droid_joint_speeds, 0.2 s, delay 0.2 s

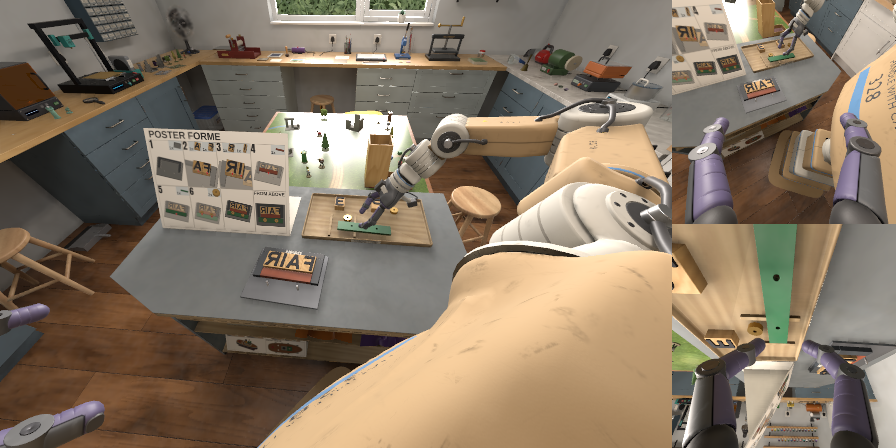R joints 106 88 -119 109 -46 8 -21, 374 -430 73, 39 36 -85, -67 74 0, 42, tips 0 -30 146, 0 29 147. L joints 96 51 -44 144 -65 23 -135, 261 86 347, 13 -77 -63, -95 -28 16, 126, tips 0 75 146, 0 -74 147. Torso joints 516. Base. Head -42 47. Camera 78 -55 546, 51 -46 -73, -67 -74 0

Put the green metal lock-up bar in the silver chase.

[-0.02, 0.01, -0.01, -0.03, 0.02, 0.02, -0.03, 0.67, 0.000, 0.000, 0.000, 0.000, 0.000, 0.000, 0.00, 0.00, 0.00, 0.00, 0.00, 0.00, 0.00, 0.00, 0.000, 0.000, 0.000, 0.000, 0.000, 0.000, 0.000, 0.000, 0.000, 0.00, 0.00, 0.00]
